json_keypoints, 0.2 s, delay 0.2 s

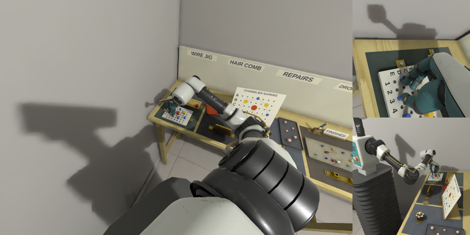R 452 -364 892, -5 2 -100, 94 -34 -5, 12, tips 15 33 124, 24 60 126, 6 60 125, -10 40 66, -22 39 59. Base. Head -40 49. Camera 69 -55 1436, 47 -42 -77, -64 -76 2
{"arm": {"points": [457.7, -365.9, 1011.7, 436.8, -358.2, 892.7, 466.7, -369.1, 891.0], "thumb": [15.3, 33.4, 124.2], "index": [23.6, 60.3, 125.7], "middle": [6.3, 60.4, 125.5], "ring": [-10.1, 40.2, 65.8], "little": [-21.6, 39.3, 59.0]}, "base": [0.0, 0.0, 0.000], "head": [-0.701, 0.849]}

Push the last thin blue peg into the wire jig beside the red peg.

{"arm": {"points": [455.0, -365.0, 1000.6, 434.0, -357.4, 881.6, 464.0, -368.4, 879.9], "thumb": [15.2, 32.7, 124.6], "index": [23.9, 60.8, 125.2], "middle": [6.2, 61.1, 125.5], "little": [-21.2, 39.3, 58.2]}}
